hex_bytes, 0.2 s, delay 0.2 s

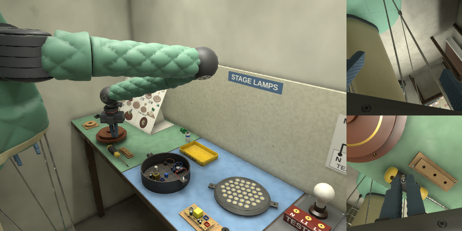R -310 591 1104, 0 100 0, 100 0 -4, 8. L -746 687 1054, 48 74 -47, 86 -50 9, 110. Base. Camera 679, -1 41 91, 100 2 0

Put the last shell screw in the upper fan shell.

87A78C8747FC7F978CEF98008008008008008000007FF7FF7FD
